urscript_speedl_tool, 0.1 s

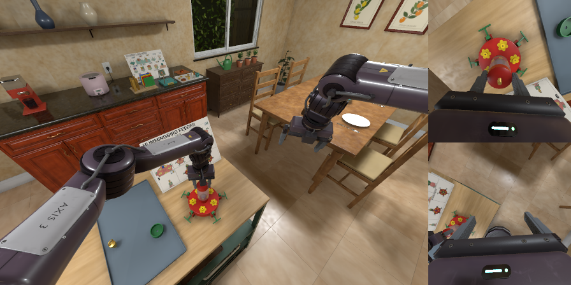R 304 392 430, 9 96 28, 95 1 -32, 110. L -56 647 430, 0 100 0, -100 0 -7, 53. Base. Camera 805, 0 66 75, 100 0 0

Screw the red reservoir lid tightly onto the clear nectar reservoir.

speedl(in_tool([0.000, 0.000, 0.000, 0.00, 0.00, 0.00]), a=5) # right
rq_move(0) # right
speedl(in_tool([0.000, 0.000, 0.000, -0.01, 0.00, 1.67]), a=5) # left
rq_move(139) # left
set_base([0.000, 0.000, 0.00])
